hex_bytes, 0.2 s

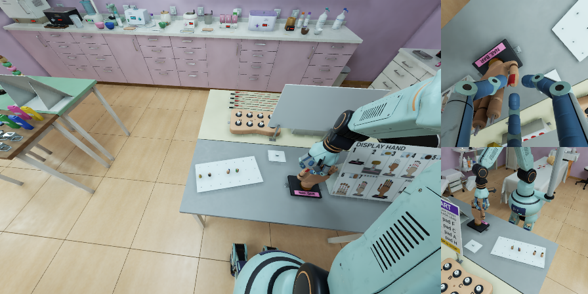R 377 553 301, -1 100 2, -34 -2 94, 26, tips 0 -21 147, 18 10 146, -18 10 147. Base. Camera 763, 0 81 59, 100 0 0

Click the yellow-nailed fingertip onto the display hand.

8C585E7B07FA7FC7BDD17800800800800800800800800800800800800
